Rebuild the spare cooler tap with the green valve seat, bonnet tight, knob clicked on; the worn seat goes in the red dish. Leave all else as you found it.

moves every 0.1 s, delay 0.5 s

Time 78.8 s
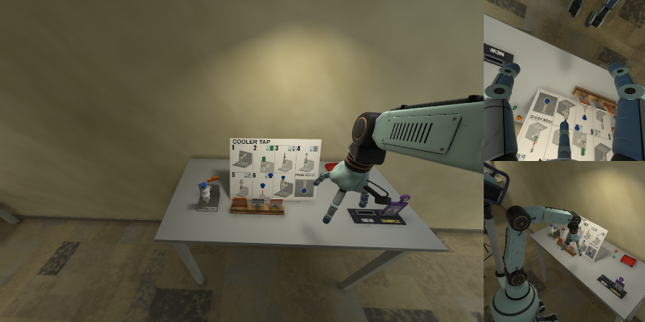C540 R573606327500600500401500514142t500418647i571541647m429541647e557513247

hold
B503500505
B511500517
B522500533
B532500548
B539500559
B543501566
B545501568
B543501565
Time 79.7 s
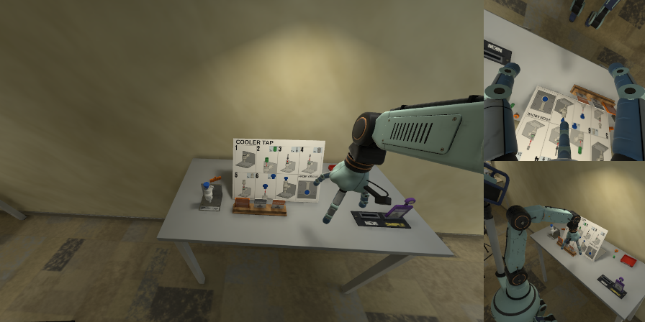C540 R573606328500600501401500514142t500418647i571541647m429541647e557513247

B538501559
B530501547
B521500533
B511500517
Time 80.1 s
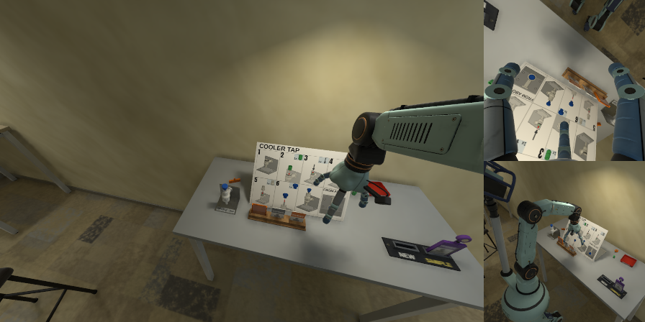C540 R573606327500600500401500514142t500418647i571541647m429541647e557513244

hold
hold
hold
hold
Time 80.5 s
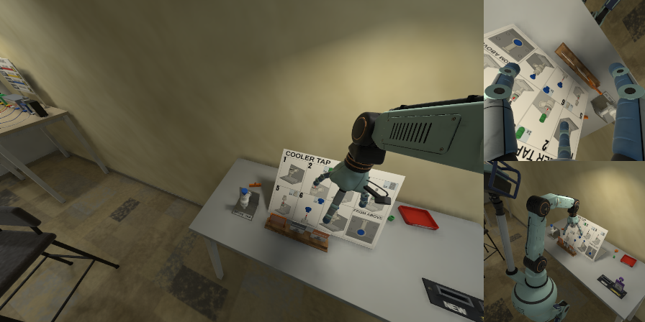C540 R573606327500600500401501514142t500418647i571541647m429541647e557513245

hold
hold
hold
R491500504t500507500i494497500m506497500
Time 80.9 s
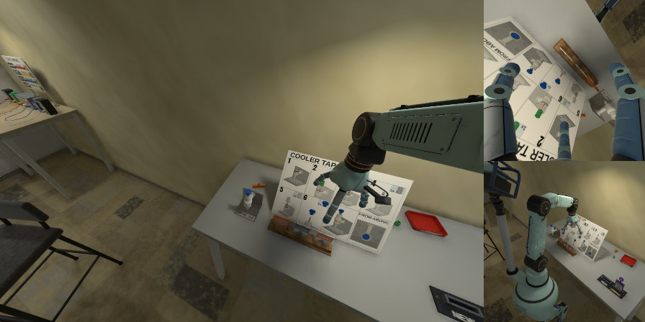C540 R573606327500600500401500514142t500418647i571541647m429541647e557513247

R481500509500499500500t500512500i490494500m510494500
R472500512t500511500i490494500m510494500
R466500514500499500500t500509499i491495499m509495499
R461499517500498500500t500506500i491495500m509495500
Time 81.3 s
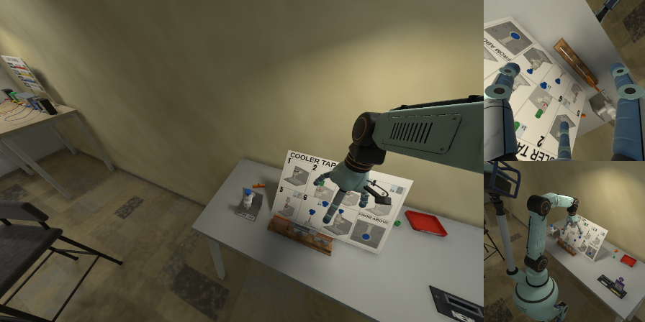C540 R573606327500600500401500514142t500418647i571541647m429541647e557513247

R458499519500498501500t500505500i490495500m510495500
R456499520500498501500t500506500i490494500m510494500
R455499520t500507500i490494500m510494500
R454499520500498501500t500508500i490494500m510494500
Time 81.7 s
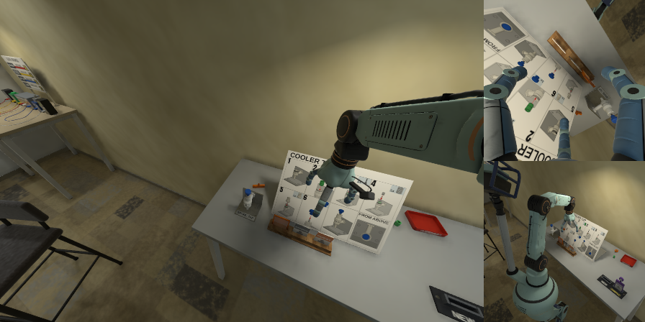C540 R564606331501600500401501513124t500430647i561535647m439535647e556514249

R455500520t500508500i490494500m510494500
R455501520500498501500t500508500i490494500m510494500
R456501519501498501500t500508500i490494500m510494500
R459503518t500508500i489494500m511494500
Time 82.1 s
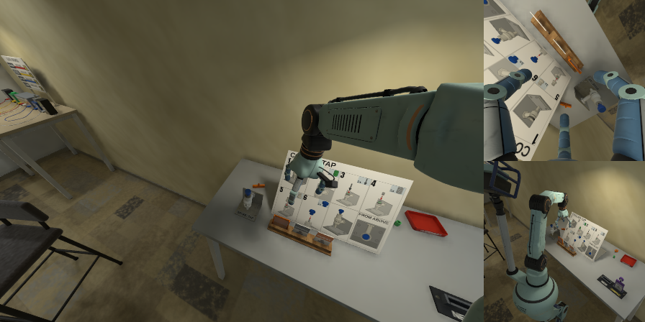C540 R545605340501600500401501510102t500437647i549529647m451529647e553516256

R462505517500499501500t500511500i489494500m511494500
R471510513500498501500t500512500i491495500m509495500
R480514509t500512500i495497500m505497500
R490515504t500512500i497498500m503498500
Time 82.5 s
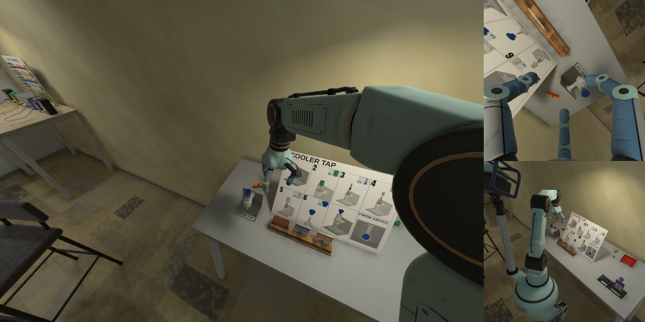C540 R525606348501600499400501508077t500447647i538522647m462522647e547521265

R498513501t500503499i495497498m505497498
R501508500t500511496i483490493m517490493
Rt500503499i496498499m504498499
Rt500512497i489494495m511494495
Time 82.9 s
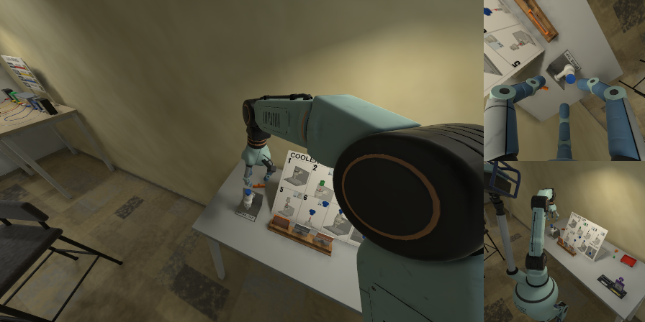C540 R510609354500600499400500506051t500460647i526515647m474515647e540527274

Rt500499502i509505503m491505503
Rt500499502
hold
Ri505503502m495503502
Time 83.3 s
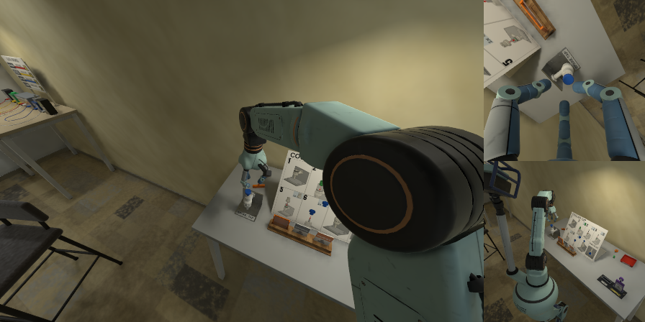C540 R508613355500600500400500506029t500471645i517510644m483510644e538529276

Ri502501501m498501501
R499502500
R496510500
R494520500
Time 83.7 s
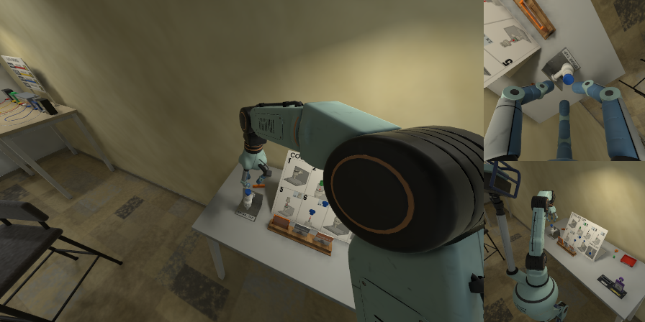C540 R508613355500600500400500506035t500473646i521512645m479512645e538529276

R494527500
R496529500
R498524500
R499517500
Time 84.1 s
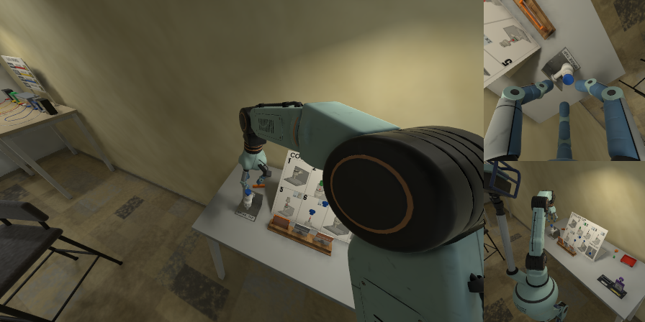C540 R508614355500600500400500506040t500472647i524514647m476514647e538529276

R500510500
hold
hold
hold
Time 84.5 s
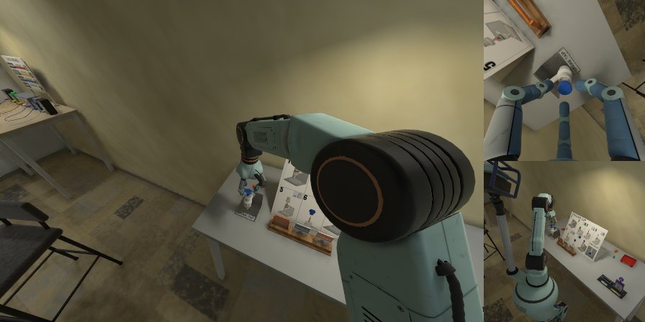C540 R506626355500600500400500505040t500472647i524514647m476514647e536532279

Rt500505500i496497500m504497500
hold
Rt500505500i496498500m504497500
Rt500505500i495498500m505498500
Rt500505500i495498500m505498500
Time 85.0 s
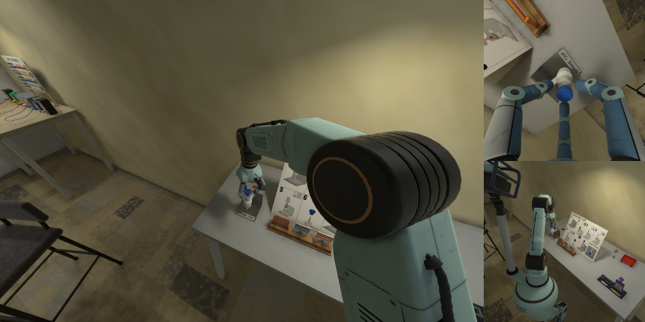C540 R506629355500600500400500505040t500472647i524514647m476514647e536533281

Rt500505500i496497500m505498500
Rt500505500i495497500m505497500
Rt500505498i493496497m507496497
Rt500516492i480488488m520488488
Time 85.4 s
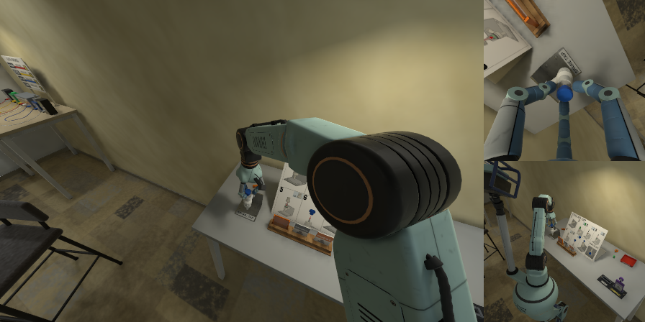C540 R506629355500600500400500505030t500477647i520511647m480511647e536533281

Rt500525484i469482476m531482476
Rt500527483i467481473m533481473
Ri468481474m532481474
hold
hold
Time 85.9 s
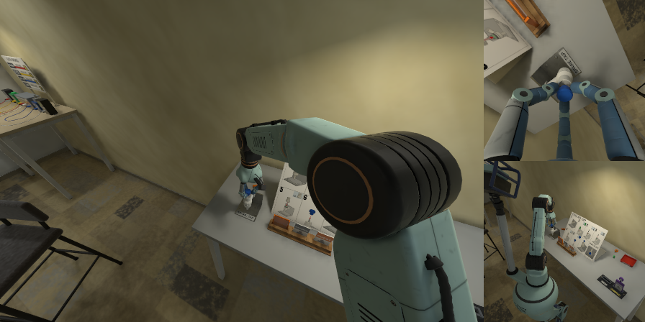C540 R506629355500600500400500505022t500482647i516510647m484510647e536533281

R500498500
R500496500
R500495500
R500494500
R500496500
R500496500
R500492500500501500500
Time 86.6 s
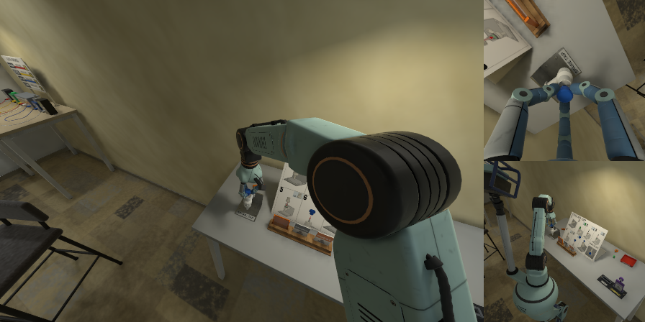C540 R506629355500600500400500505019t500483646i515509646m485509646e536533280

R499488499500502500500
R494488495500504500500
R487492490500507499500
R480508485500509499500
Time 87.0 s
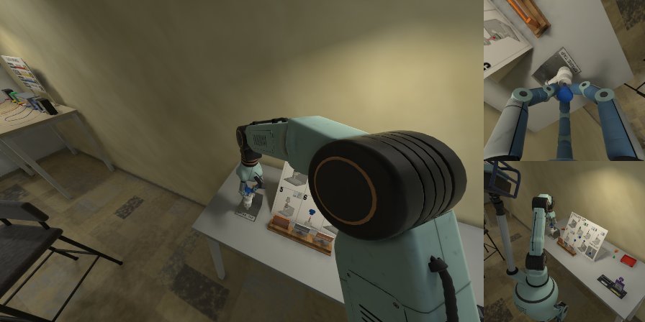C540 R506627355500600500400500505019t500483646i515509646m485509646e536533280

R476525482500510500500
R475536481500511500500
R476539481500512500500
R478539483500512501500
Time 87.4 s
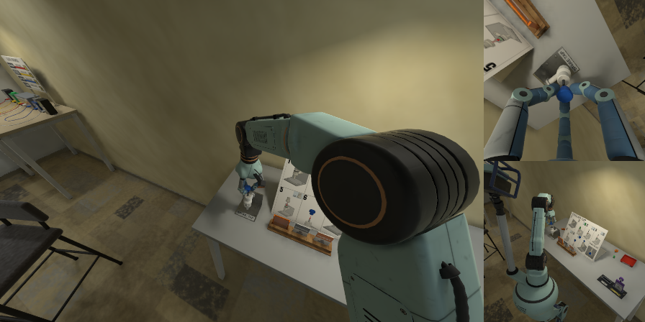C540 R505623354500600500400500509019t500483646i515509646m485509646e536531278

R481537485500511501500
R486533489500509500500
R490528492500507500500
R494522496500505501500
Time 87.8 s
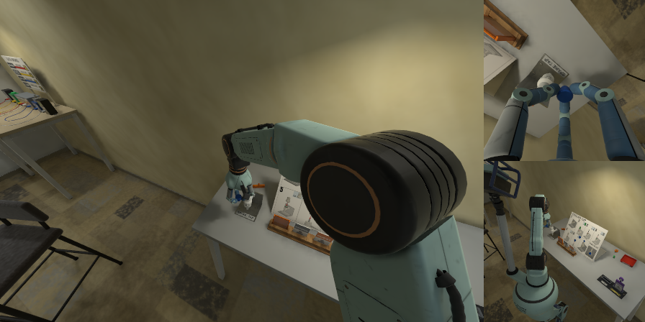C540 R495632347501600500403501524019t500483646i515509646m485509646e532532277

R499515498
R501508499
R500503500500500500500
hold
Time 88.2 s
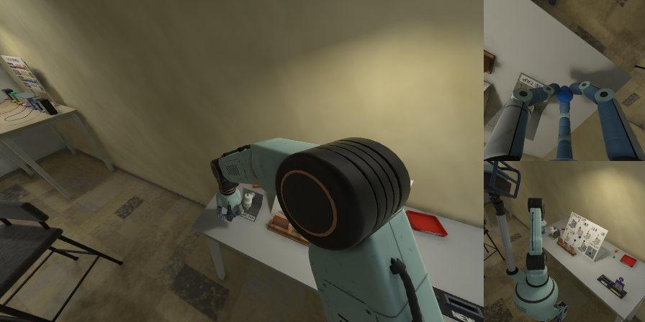C540 R487648340501600500408501540019t500483646i515509646m485509646e526536280

hold
hold
R501508500
R501515500
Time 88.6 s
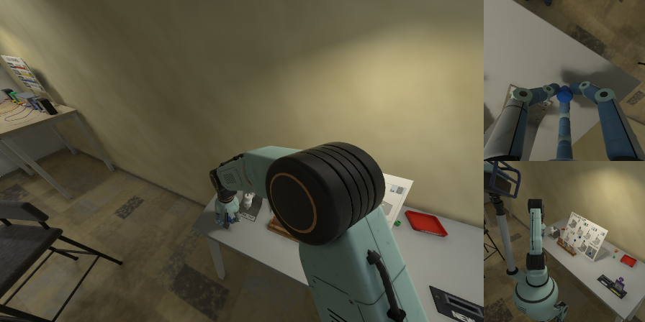C540 R485655339500600500410500544019t500483646i515509646m485509646e524539282

R500515501
R500512501
R500506500
hold
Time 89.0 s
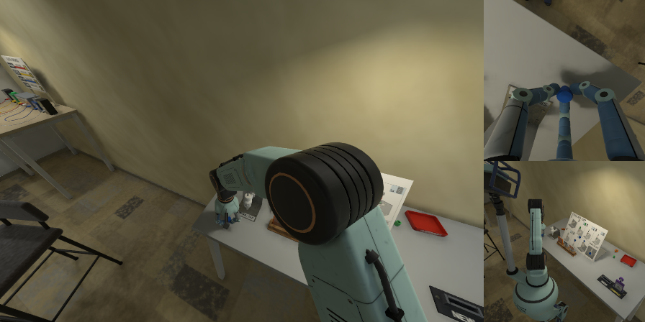C540 R485656339500600500410500544019t500483646i515509646m485509646e524539282

hold
Rt500513493i482489489m518489489
Rt500501500i499500500m501500500
Rt500498500i502501500m498501500
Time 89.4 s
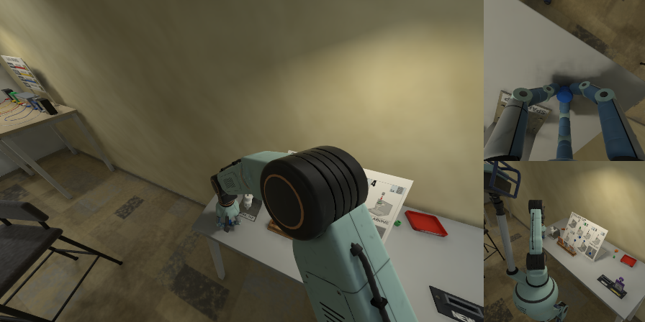C540 R485662339500600500410500544019t500483646i515509646m485509646e523542285

Rt500496500i503502500m497502500
Rt500491500i507504500m493504500
Rt500490500i508504500m492504500
Rt500494500i506503500m494503500
Rt500498500i502501500
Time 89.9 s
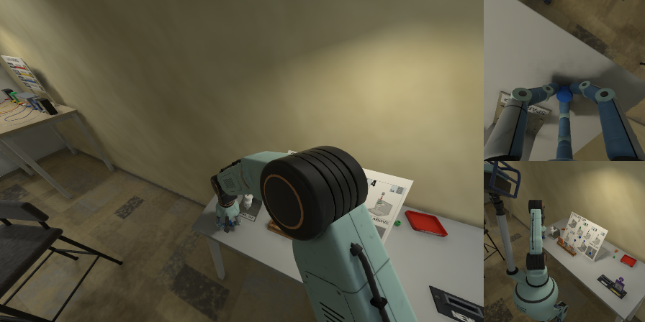C540 R485662339500600500410500544022t500482646i516510647m484510647e522542285

hold
hold
R500489500500502500500t500498500i502501500m498501500
R500478500500506500500
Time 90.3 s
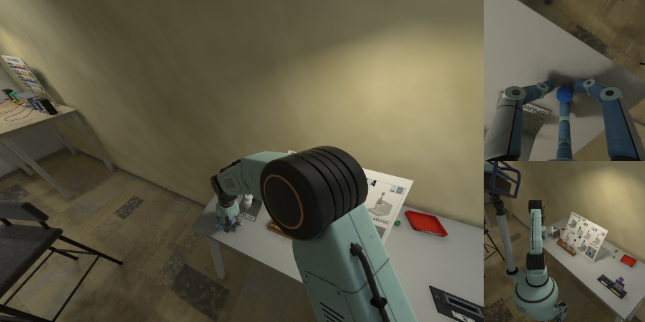C540 R485662339500600500410500544038t500472646i523514647m477514647e522542285

R501472501500511500500
R502471502500515500500
R504470503500518500500
R506470505500518500500
R508471507500518500500
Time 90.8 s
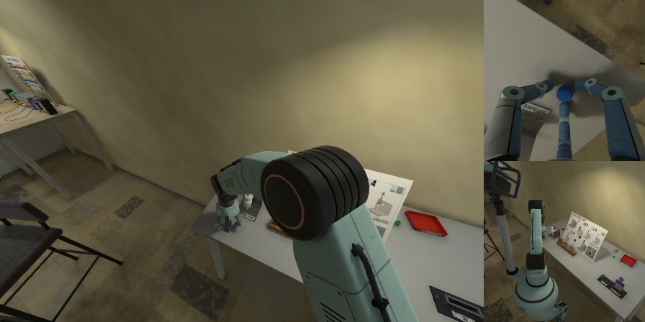C540 R485660339500600500411500545041t500472646i524514646m475515646e523541284

R510473508499518499500
R512474508499518499500
R513474510500518500500
R514476511500518500500
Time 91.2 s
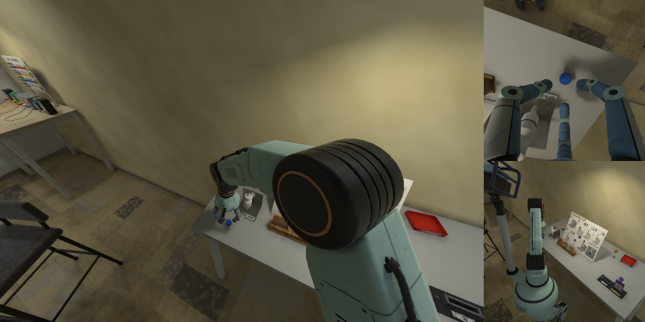C540 R486647340500600500423500563044t500470646i526515647m474515646e526535280

R515476512500518500500
R517478513500518500500
R518481514500517500500
R520486516500517500500
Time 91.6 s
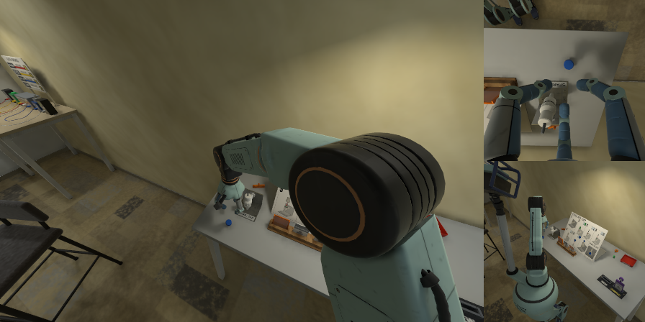C540 R491635343500600500443500582044t500470646i526515647m474515646e530532277

R520493516500517499500
R514503511500514499500
R507510506500510500500
R503508502500505500500
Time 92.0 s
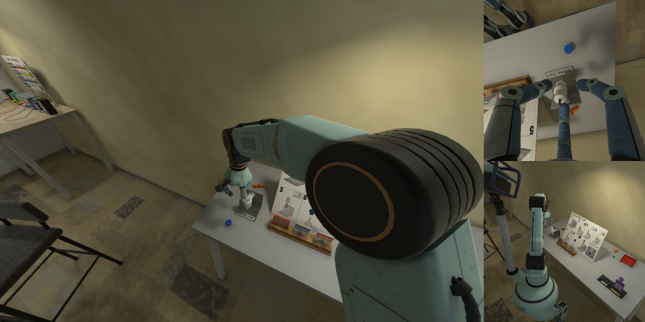C540 R497624349500600500468500595044t500470646i526515647m474515646e534530276

hold
hold
hold
hold
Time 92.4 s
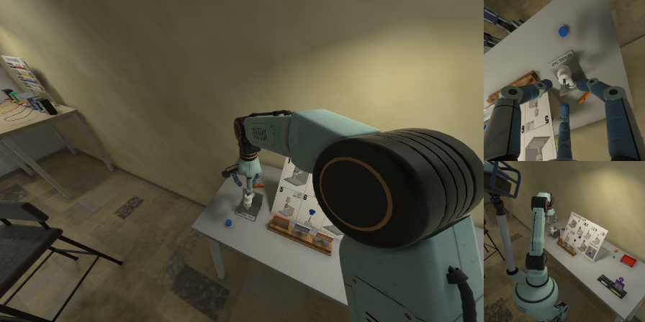C540 R505621355500600500492500600044t500470646i526515647m474515646e536531278

R500509500
R500519499
R500526500
R500530500500501500500
R500529500
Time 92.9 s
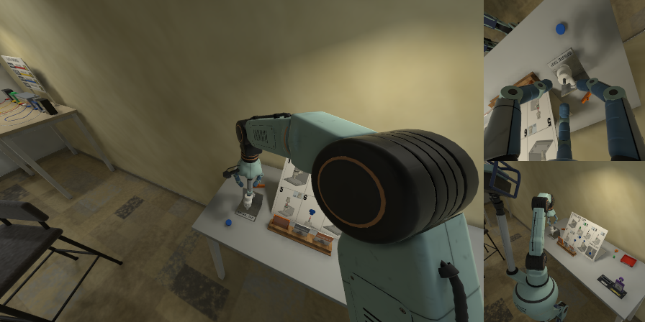C540 R506623355500600500496500600044t500470646i526515647m474515646e536532279

R500525500
R500521500
R500516500
R500508500
